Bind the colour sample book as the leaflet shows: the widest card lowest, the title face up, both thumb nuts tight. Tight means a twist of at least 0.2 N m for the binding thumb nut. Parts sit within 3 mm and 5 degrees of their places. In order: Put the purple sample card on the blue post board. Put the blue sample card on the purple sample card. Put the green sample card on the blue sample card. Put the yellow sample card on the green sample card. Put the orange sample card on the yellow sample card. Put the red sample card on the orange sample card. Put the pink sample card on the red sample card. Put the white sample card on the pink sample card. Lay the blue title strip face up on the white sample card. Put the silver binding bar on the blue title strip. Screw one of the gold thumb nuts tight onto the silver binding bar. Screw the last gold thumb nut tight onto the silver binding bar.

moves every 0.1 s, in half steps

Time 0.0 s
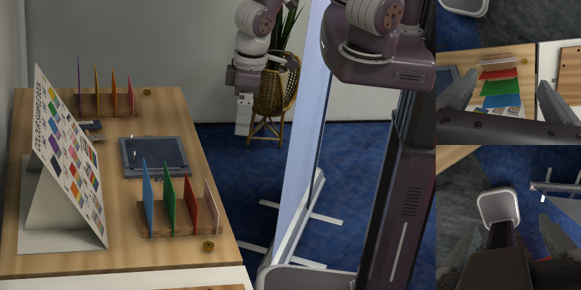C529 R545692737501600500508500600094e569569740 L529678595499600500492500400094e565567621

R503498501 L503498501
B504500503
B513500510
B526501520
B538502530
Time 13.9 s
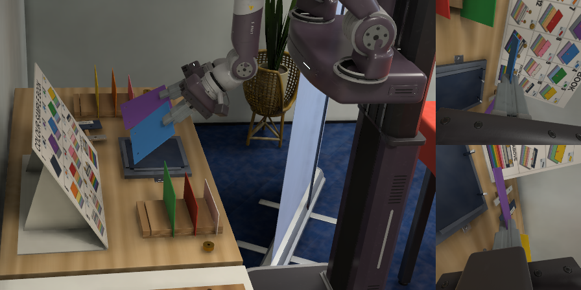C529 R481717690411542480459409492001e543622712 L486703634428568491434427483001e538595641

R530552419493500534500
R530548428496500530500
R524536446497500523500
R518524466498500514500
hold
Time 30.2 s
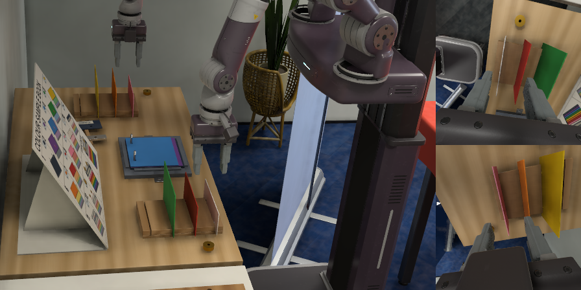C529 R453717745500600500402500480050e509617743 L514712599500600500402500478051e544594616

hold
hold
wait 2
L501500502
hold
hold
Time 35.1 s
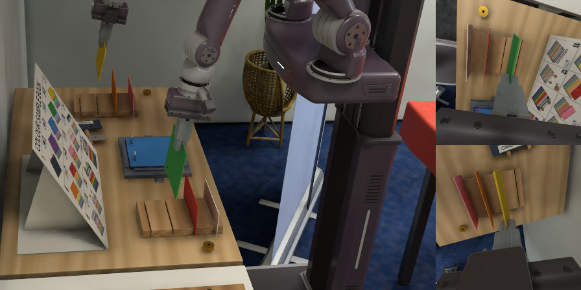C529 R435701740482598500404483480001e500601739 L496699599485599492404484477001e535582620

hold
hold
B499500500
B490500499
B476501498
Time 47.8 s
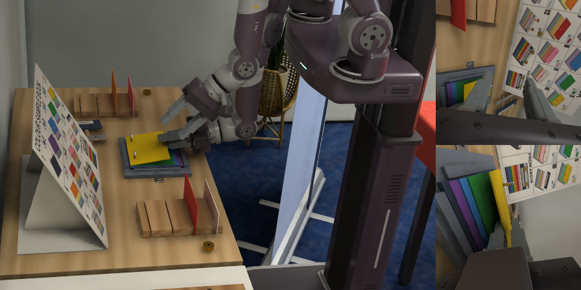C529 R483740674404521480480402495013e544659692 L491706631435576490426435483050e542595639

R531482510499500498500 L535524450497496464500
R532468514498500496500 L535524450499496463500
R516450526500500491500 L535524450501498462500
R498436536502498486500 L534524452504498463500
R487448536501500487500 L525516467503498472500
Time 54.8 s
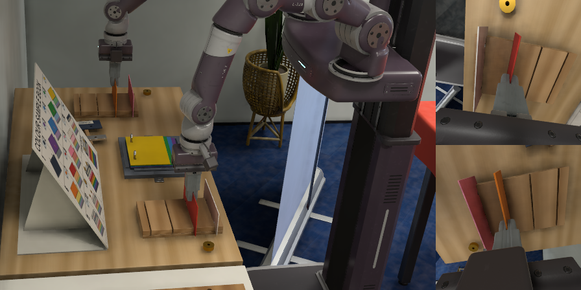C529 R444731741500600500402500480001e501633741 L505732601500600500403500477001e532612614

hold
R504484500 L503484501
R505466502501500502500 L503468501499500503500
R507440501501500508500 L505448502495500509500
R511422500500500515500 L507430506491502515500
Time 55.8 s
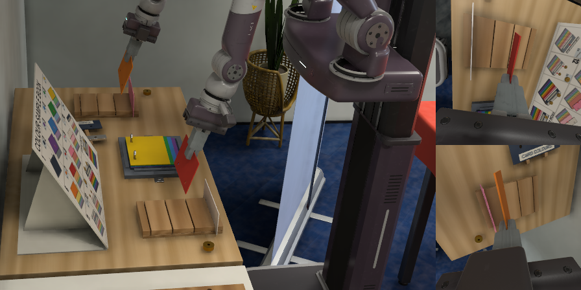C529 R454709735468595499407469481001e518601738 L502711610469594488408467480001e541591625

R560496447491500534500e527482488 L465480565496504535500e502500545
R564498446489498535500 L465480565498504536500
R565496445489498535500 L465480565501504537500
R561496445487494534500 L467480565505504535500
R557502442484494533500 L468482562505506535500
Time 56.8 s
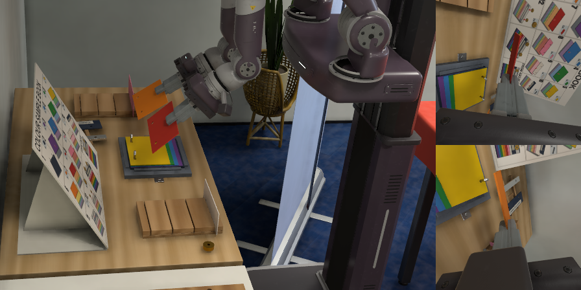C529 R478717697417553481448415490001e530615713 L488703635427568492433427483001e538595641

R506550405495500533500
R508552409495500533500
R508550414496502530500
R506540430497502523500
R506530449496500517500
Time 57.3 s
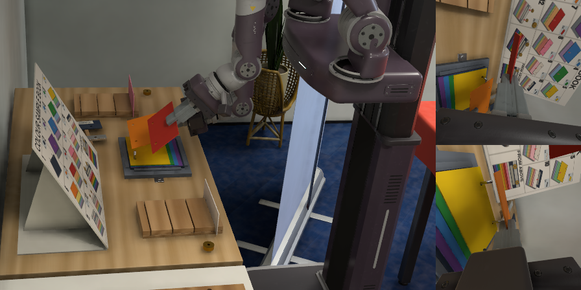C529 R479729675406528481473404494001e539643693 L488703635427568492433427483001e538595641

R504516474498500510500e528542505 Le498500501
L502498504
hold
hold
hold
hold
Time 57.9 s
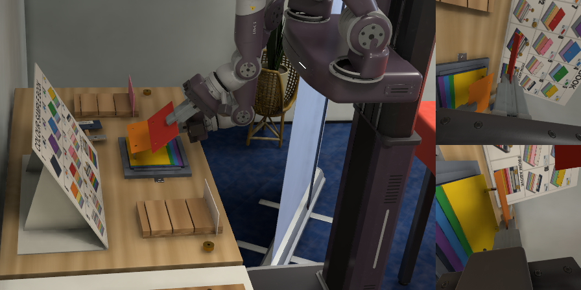C529 R479731673405525481476403494001e542649694 L488703635427568492433427483001e538595641

R500500500
hold
hold
R501498502
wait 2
R499506503
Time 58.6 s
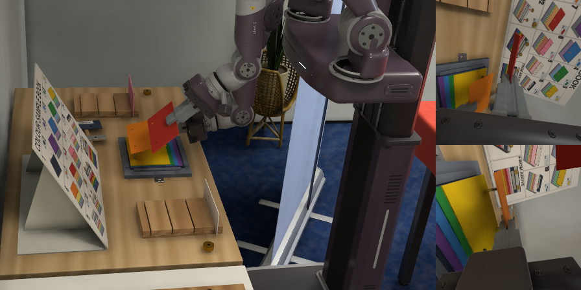C529 R479731673405525481476403494001e542649694 L488703635427568492433427483001e538595641

R499512503499498503500
R499512503
R501510502
R503506503
R505502502
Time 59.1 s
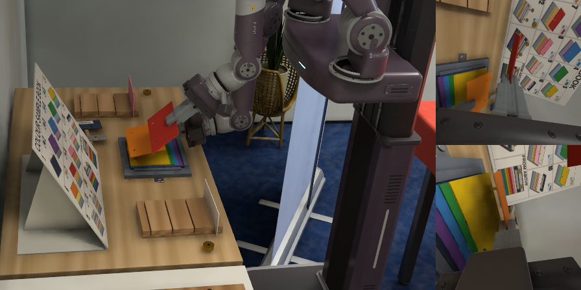C529 R478734673405524480477403494001e542653694 L488703635427568492433427483001e538595641

R507500501
R507500501
R508500503
R508502503
R508504503
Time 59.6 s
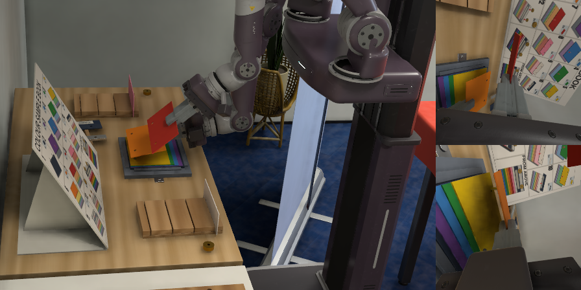C529 R479735673405523480477403495001e542653694 L488703635427568492433427483001e538595641

R506504504501500497500
R503508503
R503512503
R501516502500500496500
R501518502 L501498502
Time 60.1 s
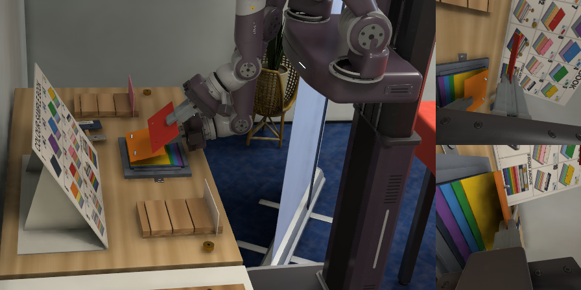C529 R479738673405525480476403494001e542655694 L488703635427568492433427483001e538595641

R503510501
hold
hold
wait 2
R503498503502500499514
R503498503502500499512
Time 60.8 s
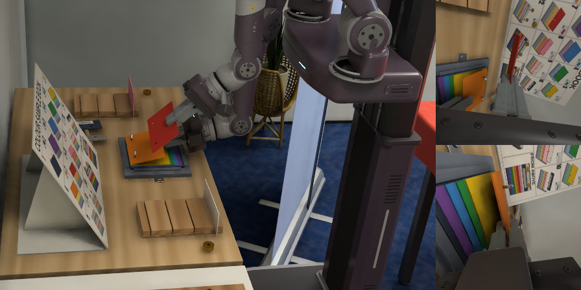C529 R479739673405526480475403494015e542656694 L488703635427568492433427483001e538595641

hold
hold
R505498502
R518498505
R530490509
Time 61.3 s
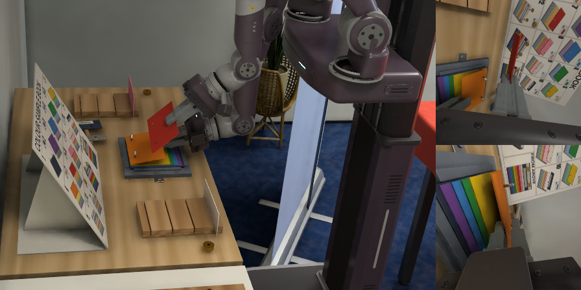C529 R481739674405526480475403494013e543656694 L488703635427568492433427483001e538595641

R536476513499500498500
R527458521499500494500
R508440534500498489500
R487432549501498482500 L502498504498500501500
R471432563502498475500 L499502507
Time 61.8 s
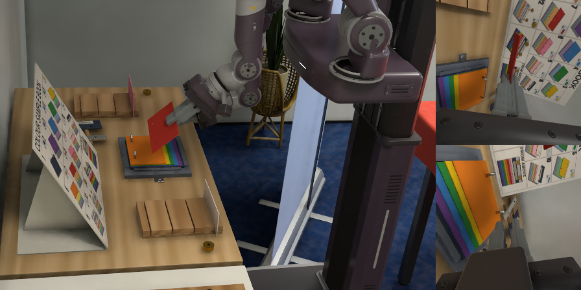C529 R484725683410537479464407493013e542638697 L488703636427568492434427483001e538595641

R465434574502498471500 L494510516498498505500
R466434576504498470500 L490522531496498515500
R468436575504498470500 L482536549493498523500
R467436574502498471500 L477550562491496528500
R471442568503498472500 L474556570490496531500
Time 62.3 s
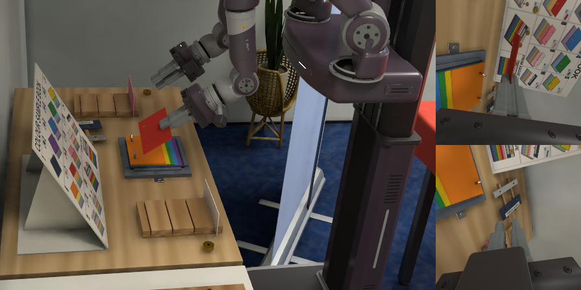C529 R475708702424561478439421489013e534607719 L483713648417553486448416486001e531611653

R478454554504500479500 L473558573488496533500
R488470533502500486500 L475556572488496533500
R496484515 L477556571490498533500
L482548563491498528500
L486538548493498523500
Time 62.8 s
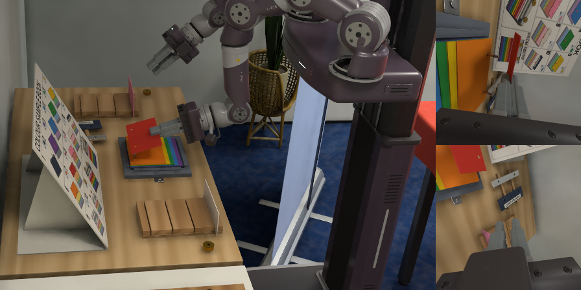C529 R473703708430568478432427488013e535598727 L476728666406527480474404494001e531642676

L494524531496500515500
L499508513
hold
hold
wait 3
R503498497 L501498497
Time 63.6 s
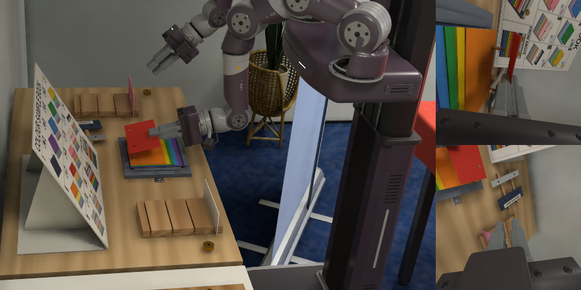C529 R473703708430568478433427488013e535598727 L475730669405522480478402495001e533649680

hold
hold
hold
L503506501502500499500
L505512502
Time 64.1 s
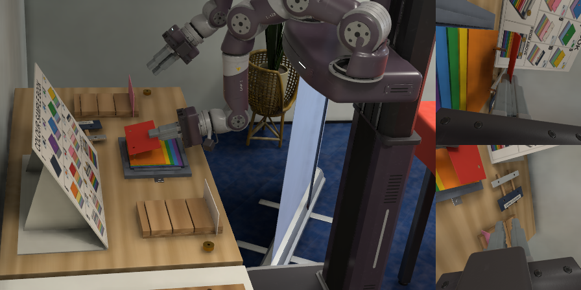C529 R473703708430568478433427488013e535598727 L475731669405523480478403494001e533650679

L505512502
L504510500499500498500
L504506500
L504502500
L507500501
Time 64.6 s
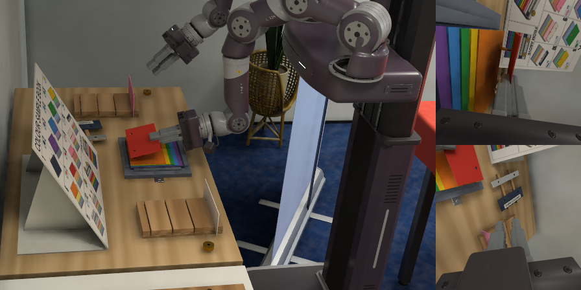C529 R473703708430568478433427488013e535598727 L476734669405523480477403494001e534652680

hold
L506500499
L509500500
R504496500 L507502501
L506504499502500499500
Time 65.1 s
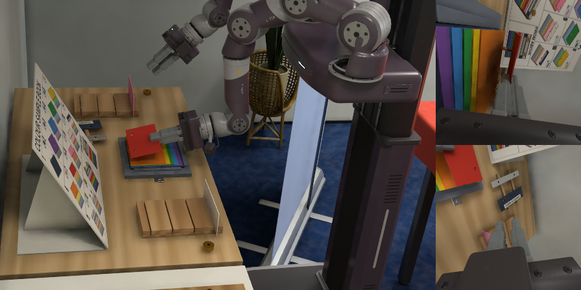C529 R473703708430568478433427488013e535598727 L476734669405523480478403494001e534653680

L504506500501500497500
L502510499
L501514497501500497500
L501514497503500497500
L502508499
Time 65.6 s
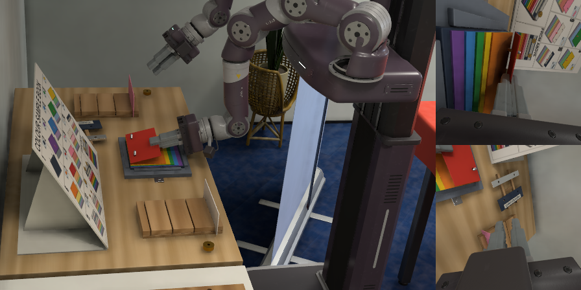C529 R473703708430568478433427488013e536598727 L476737669405525480476403494001e534655680

hold
hold
R497506512504502494522 L502498499500500500514
R492514526510504487537 L504498500500500500512
R487524541513504479500 L514498502
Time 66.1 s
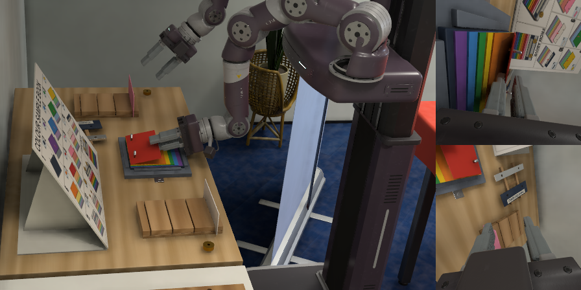C529 R471705712435574483427433486050e534598728 L476737669405525480476403493013e534655680

R484530553516504471500 L524496505
R482532558516504467500 L533484505
R484530557516504467500 L537468499499500498500
R485530559513504466500 L530450484503500492500
R483530560511502465500 L521436463504500485500
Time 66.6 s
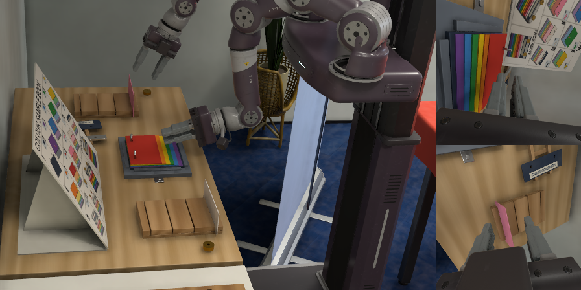C529 R466715728461592495410461482050e525600733 L484729668407530481471405492013e535647682

R483532560511500465500 L511434441507502477500
R483530560506500464500 L508436424510502474500
R485528559504500465500 L508438420511502471500
R487526554505500467500 L510440419510502469503
R491522543504500474500 L512438418510502469500
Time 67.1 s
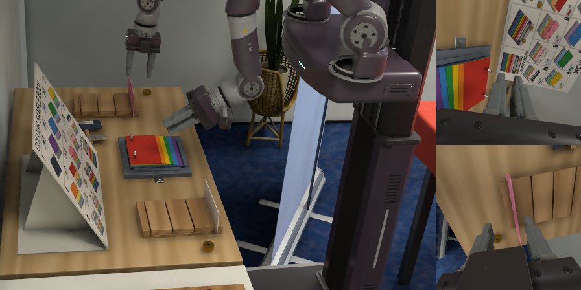C529 R461723743494600500402494480050e512611741 L487713648418555487446417485013e531615658

R493514529501500482500 L513444420509502470524
R498506516500500491500 L522460425505500467500
L531482432503500466537
L541506438500498465500
L548524444496496462500
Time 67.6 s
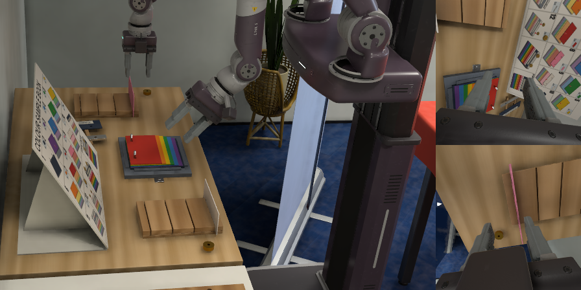C529 R461725746500600500402500480050e508616744 L494708629439578489423438483050e539595638

R500498500e480484500 L551532447496498462500e505494482
R500498500 L552534449499498463500
L554534450501498462500
L555534452503496462500
L554530450506496464500
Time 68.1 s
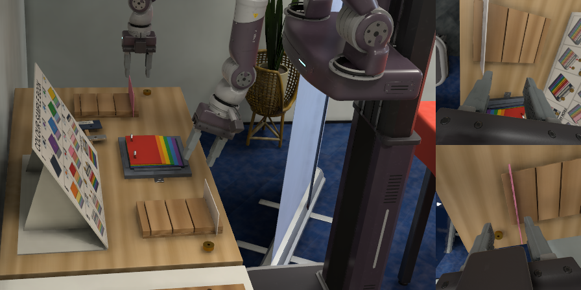C529 R460725746500600500402500480050e506614744 L508718616470595489407468481050e540595628

L555532452509498466500
L553532452511496465500
L551528456512496467500
L541522464511498475500
L529514472510498483500
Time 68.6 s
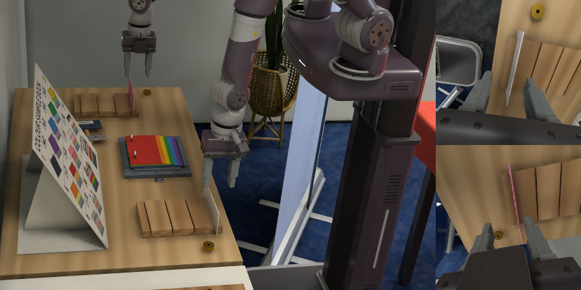C529 R460725746500600500402500480050e506614744 L521726605497600499403497477050e540601616

L518508486
hold
hold
hold
hold
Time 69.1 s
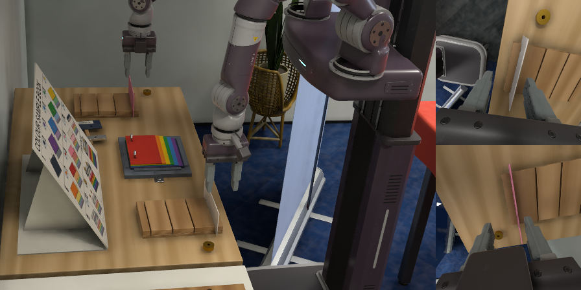C529 R460725746500600500402500480050e506614744 L522726604500600500403500477050e540603613

R492512492500500500487 L489512500500500500487
R484528488502500499478 L479528503500500500478
R484542488 L477540503
R487544490500500500500 L484542503
R495534493 L493536503
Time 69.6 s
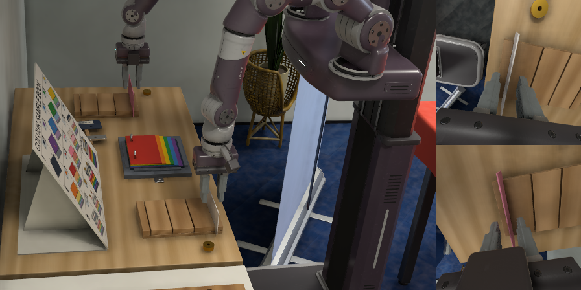C529 R456734744501600501402501480028e503623742 L517736604501600501403501477028e535611613

R502522499 L501524502
R503510501 L504510500
hold
hold
R503498501500500500472 L501498502500500500472
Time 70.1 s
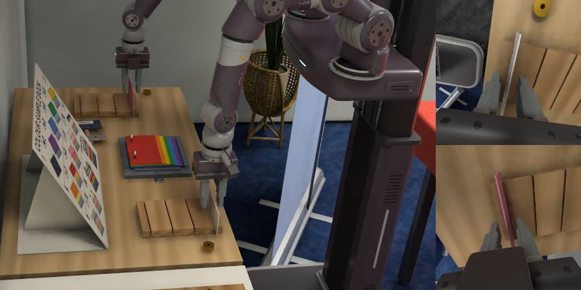C529 R457737744500600501402500480028e503626742 L517738604500600500403500477028e535614613

hold
hold
L502498499
hold
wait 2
R503486501 L501486502498500501500
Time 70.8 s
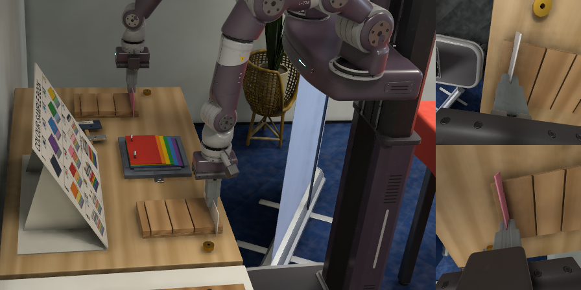C529 R457737744500600500402500480001e503626742 L517738604500600500403500477001e535614613

R503470501499500503500 L501472502497500503500
R504456500499500512500 L503458503495500509500
R510450498500500520500 L504452505492500517500
R518452490501500526500 L497452512489500525500
R523456479499500533500 L485454522486502528500
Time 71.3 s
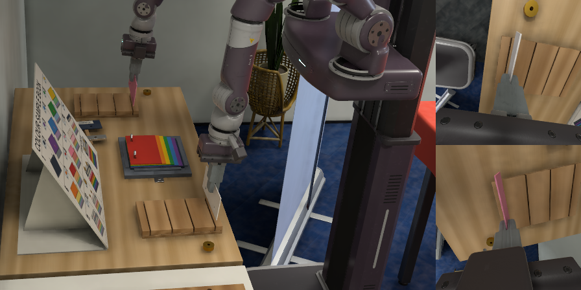C529 R458726743486599500403487480001e508612742 L516727606488599494404487477001e539603617

R530462463496500537500 L470456535488504532500
R536466452496500537500 L456458548491504534500
R538468448494500536500 L446458556494504536500
R539468444489500535500 L443456558496504537500
R541466438487498534500 L445458559499504538500
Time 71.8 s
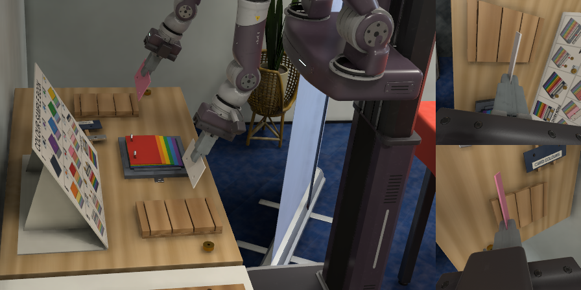C529 R468717730453588496414453482001e520601735 L504715618457589486413455482001e540596630

R541466438487496534500 L446458561501504537500
R537470440484494533500 L445456559503504536500
R534478437484494533500 L450460555506504534500
R523498429486496532500e502540449 L459466546507504530500
R510518419488496532500e495532465 L470476535505504522500e486504517
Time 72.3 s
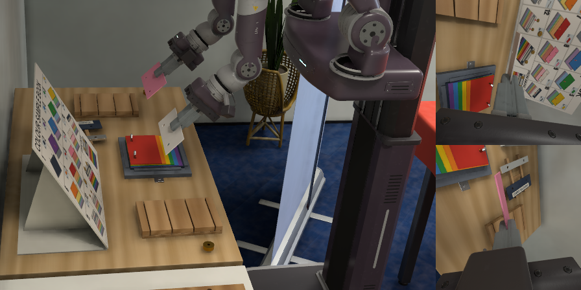C529 R477711713428568484434426487001e527602724 L490704634431571490430430483001e540595640

R498536411490498533500e494588417 L484488518
R495550404493500534500 L495496504502502504500
R497554403495500533500
R498550405497502532500
R498552407496502530500
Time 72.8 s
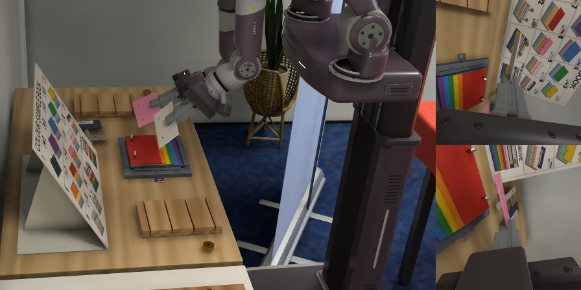C529 R475723688411542481459409491001e529629701 L488703636427568492434427483001e539595641

R499548413495500528500
R500540430495500524500
R501530447496500517500
R502518471
hold
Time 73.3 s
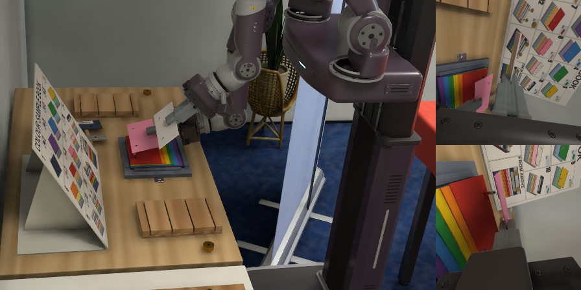C529 R474732671405524481477403494001e537650690 L488703635427568492434427483001e539595641

R500500500498500501500
R501500502
hold
hold
hold
L502498504
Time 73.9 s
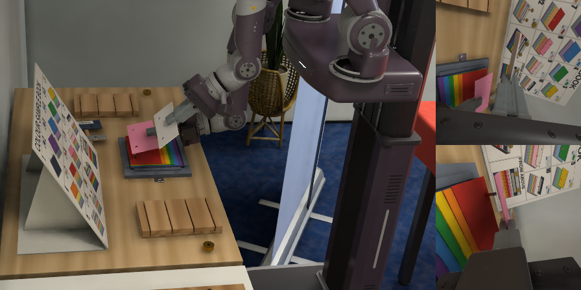C529 R474733671405524481477403495001e537651690 L488703636427568492434427483001e539595641

R500500504
hold
R501498502
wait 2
R500504500
R496510502501498497500
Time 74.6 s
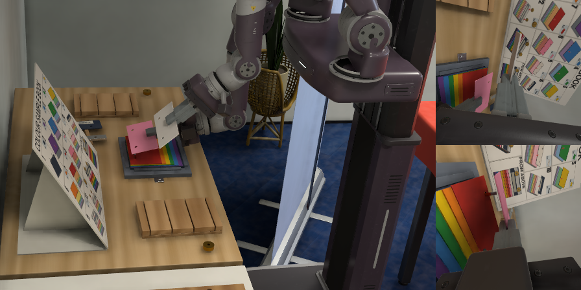C529 R474733671405524481477403495001e536651690 L488703636427568492434427483001e539595641

R496510502
R500508500
R503506501
R505502502
R505500502
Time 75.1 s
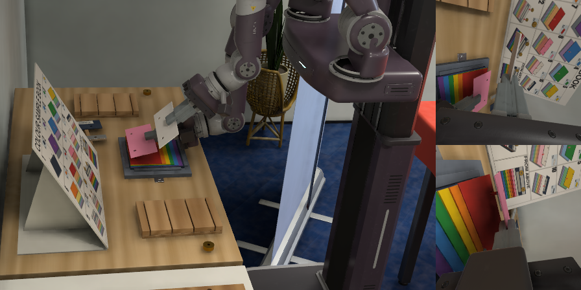C529 R474736671405525480476403494001e536653690 L488703636427568492434427483001e539595641

R507500501
R508500503
R510500502
R510502502
R508504503
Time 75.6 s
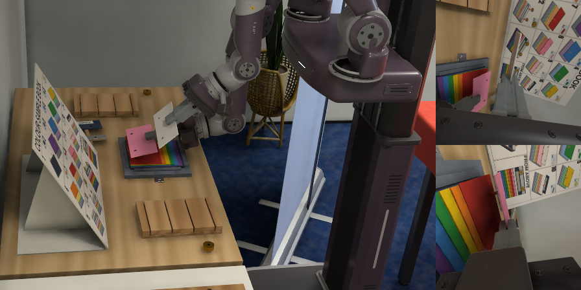C529 R474736671405524481476403495001e537653690 L488703636427568492434427483001e539595641

R505506502500498496500
R503508503501498493500
R503514501502498490500
R503514501502498490500
R503508501
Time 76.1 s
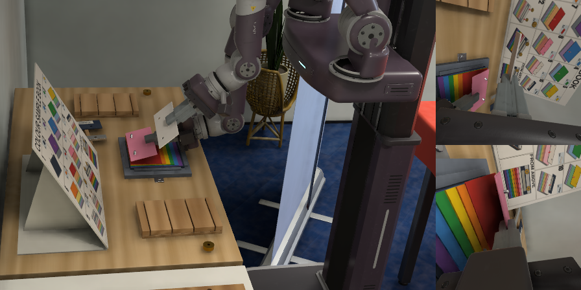C529 R473738671406529481472404494001e536653690 L488703636427568492434427483001e539595641

hold
hold
hold
R503500501502500499515
R503500501502500499512
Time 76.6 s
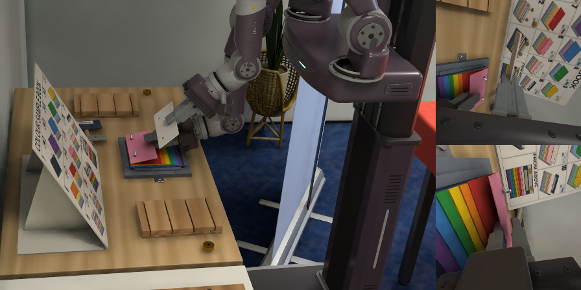C529 R474739671406530481471405493016e536653690 L488703636427568492434427483001e539595641

R503498501
hold
R508498503
R518498505
R530490509
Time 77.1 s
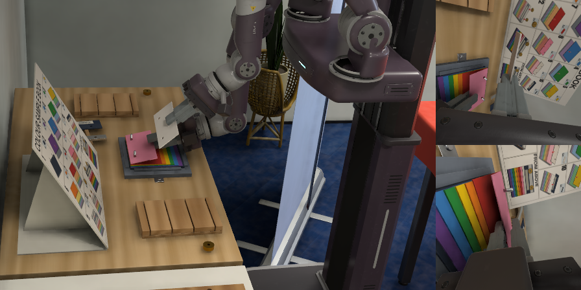C529 R476739672407530481471405493013e537653690 L488703636427568492434427483001e539595641

R536474513
R529456522500500496500
R511440535500500489500
R495432553501498482500 L500500504
R482432569500498476500 L499502507499498503500
